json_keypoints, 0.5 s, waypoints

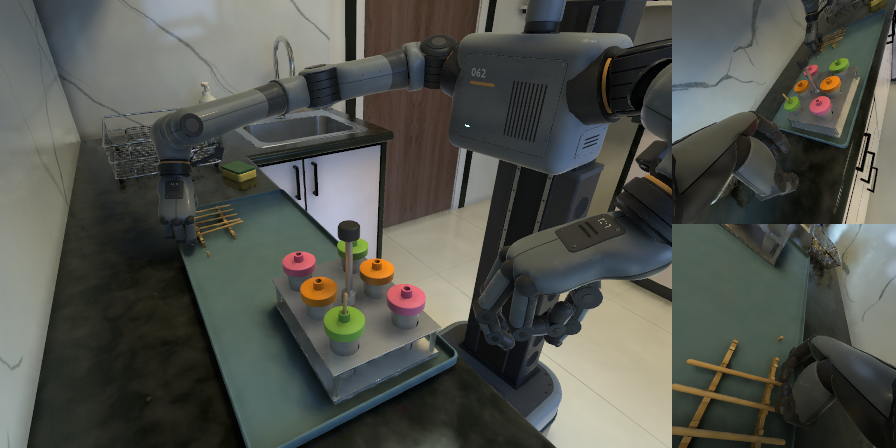R 718 -295 14, -1 -21 -98, 40 90 -20, 0, tips 17 38 107, 24 52 109, 6 44 68, -13 41 60. L 546 338 158, 0 -1 -100, -75 66 0, 30, tips 16 -23 124, 26 -70 124, 6 -70 124, -13 -40 66. Base. Camera 852 462 428, -49 -73 -48, -82 57 -2
{"right": {"points": [718.9, -269.9, 131.2, 713.6, -304.3, 15.9, 721.5, -286.3, 12.0], "thumb": [17.5, 37.9, 106.8], "index": [24.4, 52.3, 108.7], "middle": [5.6, 43.8, 68.4], "ring": [-13.3, 40.6, 60.3]}, "left": {"points": [546.1, 338.2, 278.3, 526.8, 354.2, 158.3, 564.6, 321.1, 158.3], "thumb": [16.2, -23.0, 123.6], "index": [25.6, -69.9, 124.2], "middle": [5.6, -69.6, 124.2], "ring": [-13.1, -39.9, 66.3]}, "base": [0.0, 0.0, 0.000]}

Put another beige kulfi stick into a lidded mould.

{"right": {"points": [672.0, -208.4, 198.0, 694.9, -243.1, 85.0, 703.1, -225.0, 82.9], "thumb": [18.1, 40.3, 106.0], "index": [24.5, 49.7, 106.9], "middle": [5.6, 43.8, 65.8], "ring": [-13.2, 41.1, 58.6]}, "left": {"points": [546.0, 338.2, 277.8, 526.6, 354.4, 157.8, 564.7, 320.8, 157.8], "thumb": [16.3, -22.2, 123.3], "index": [25.4, -69.6, 123.8], "ring": [-13.2, -40.3, 66.1]}}
